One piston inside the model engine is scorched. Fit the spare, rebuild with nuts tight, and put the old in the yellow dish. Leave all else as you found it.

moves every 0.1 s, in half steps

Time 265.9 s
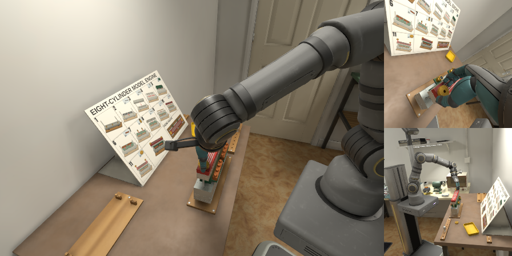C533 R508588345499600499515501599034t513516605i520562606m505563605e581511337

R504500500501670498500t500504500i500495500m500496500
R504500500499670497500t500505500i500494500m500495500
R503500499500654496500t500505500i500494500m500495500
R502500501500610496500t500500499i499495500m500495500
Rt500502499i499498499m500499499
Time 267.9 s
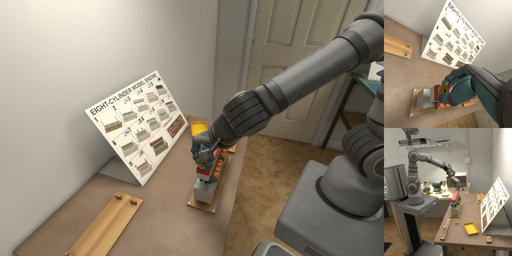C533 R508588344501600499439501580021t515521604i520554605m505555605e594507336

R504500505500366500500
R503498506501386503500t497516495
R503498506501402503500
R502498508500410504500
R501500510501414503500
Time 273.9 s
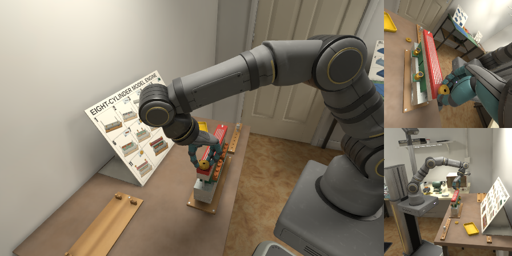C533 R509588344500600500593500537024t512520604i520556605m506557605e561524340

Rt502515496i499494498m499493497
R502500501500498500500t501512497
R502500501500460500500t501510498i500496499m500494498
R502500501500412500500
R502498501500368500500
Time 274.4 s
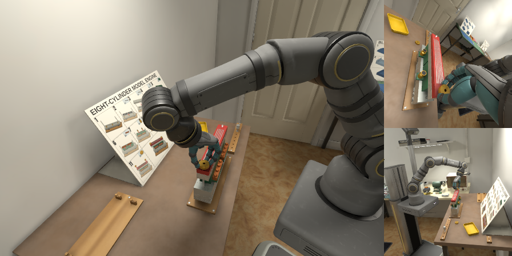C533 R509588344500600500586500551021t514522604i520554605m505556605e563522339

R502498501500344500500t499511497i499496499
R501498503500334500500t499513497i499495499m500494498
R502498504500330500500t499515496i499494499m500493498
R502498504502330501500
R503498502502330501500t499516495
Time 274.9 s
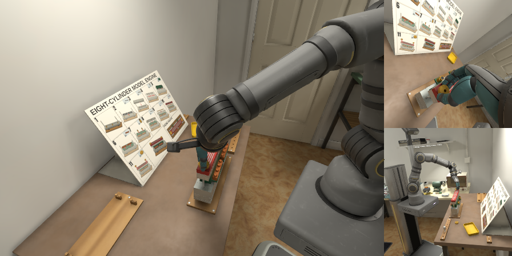C533 R508588344500600499487501599021t514521604i520553605m505555605e582511337

R505500503503334499500
R505500503503340499500
R504500505502356501500
R503500506501378503500
R502498508500398504500t497514496i499493498
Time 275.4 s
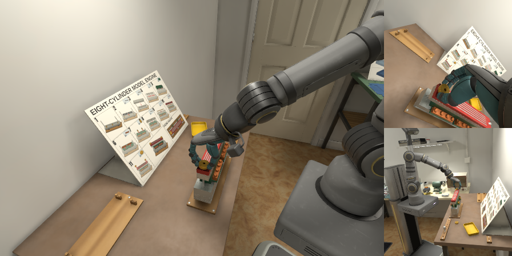C533 R509588343502600499411502545020t515523604i520555605m506556605e603506336

R502500508500410504500
R502500508501414503500
R501500510501414503500
R499500509499414502500
R499500509499414502500
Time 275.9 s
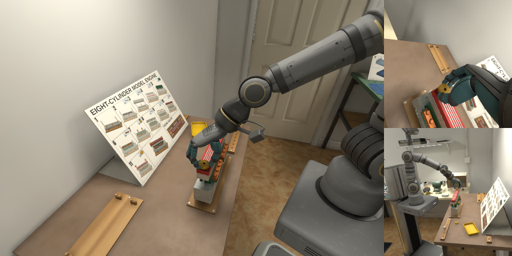C533 R509588344502600500401502489020t515523604i521555605m506557605e604506339

R498500508499400502500t496513496m500491497
R498498508498378503500
R498498508498356503500
R496498507496342502500
R496498507496334502500
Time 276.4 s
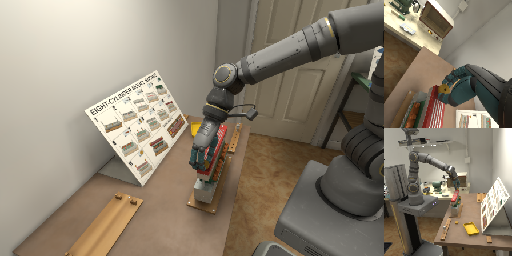C533 R509588344501600502434502425021t513523604i521555605m506557605e590508340

R496500507497332501500
R496500507497330501500e371566510
R496500507497330498500e382572503
R497500505497330498500
R497500505499330497500
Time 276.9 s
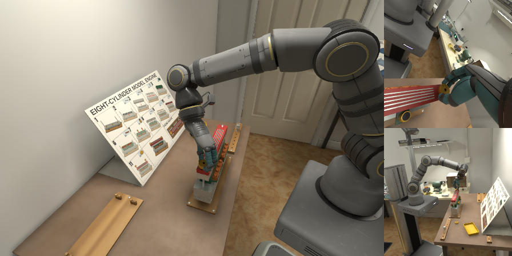C533 R509587344500600501549501413021t512523604i521555605m506557605e567519342

R498494503498364499500
R496482502498422499500
R497478501498472499500
R499480502t501513497m499490496
Rt502508498i499497499m499492497
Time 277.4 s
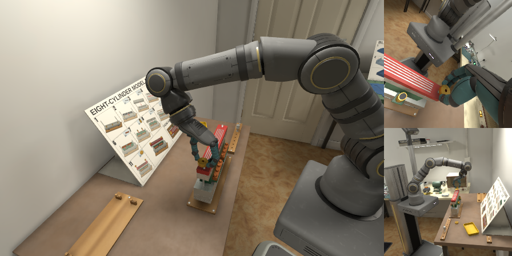C533 R509585344500600500582500442020t510523604i520553605m506557606e561525341

Rt503509498
Rm499493498
hold
hold
R490500482500508500500
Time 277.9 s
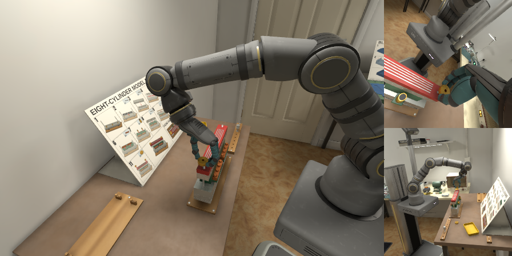C533 R509585344500600500581500442021t512522604i520554605m505557605e561524341

R477506461500516500500
R460528434500528500500
R451554418500538500500
R445578407500546500500e467536474
R443594404500550500500t501512497m500493497e466542471
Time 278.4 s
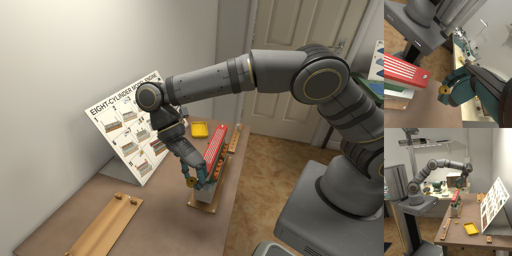C533 R501593331500600500567500426021t512522604i520554605m505557605e557529339

R443602404500552500500t501514497i499495499m500492497e464546470
R441604403499552502500t502515496i499494498m500491497
R441604403499552502500
R443604404499552502500
R450602415499546502500
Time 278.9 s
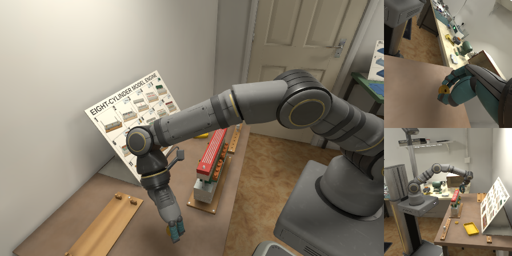C533 R489613312501600501539500408020t512522604i520553605m505556605e550538333

R458596429499540502500
R474582454
R485564475
R493542491499506502500
R498522499t501512497i499496499m500493497
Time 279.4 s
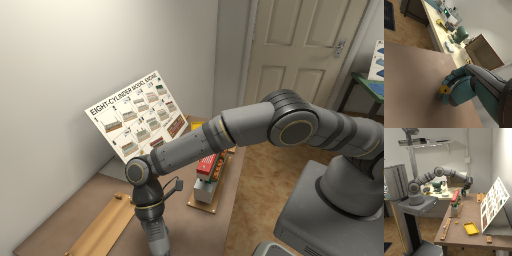C533 R485627305501600500526500403020t512522604i520553605m506556605e546547331

Rt501510498i499497500m500494498
Ri499497499
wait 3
Rt500505499i500498500m500497499
Rt500499500i500500501m500499500
Ri500501500m500501500
Rt500499500i500502500m500502500
Rt500498500m500502500
Rt500497500i500503500m500503500
Rt500493500i500508500m500507500
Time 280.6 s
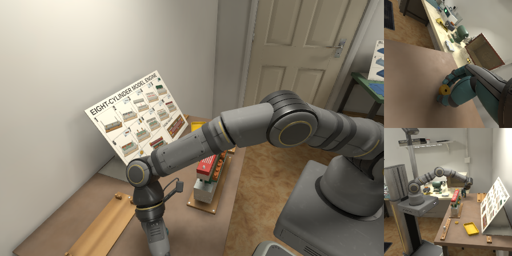C533 R484628305500600500525500403028t512518604i520558605m506560606e546547331

Ri500508500
Ri500506500
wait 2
Rt501500500
R502486501
R501464503
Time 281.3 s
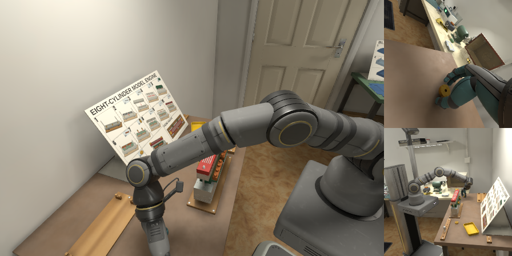C533 R484627305500600500525500403040t513513604i520565605m506566606e546547331

R506434510500508500500i500501500
R512404523500518500500e537428503
R519382539500532500500t500499500i500501500m500501500e554406506
R526368550500540500500
R531364558500546500500i500501500
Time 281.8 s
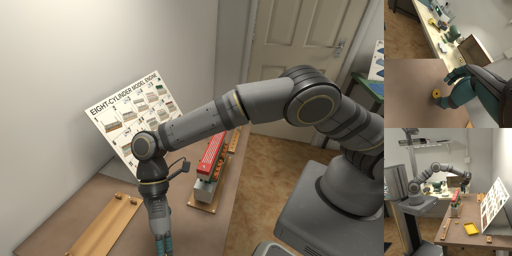C533 R486610309500600500513500401041t513513604i520566605m506567606e553534332

R533364561500550500500t500499500
R538372573498560499500t500499500i500501500m500501500
R544386586498572499500
R553410603498588499500t500499500i500501500
R560440619500602500500
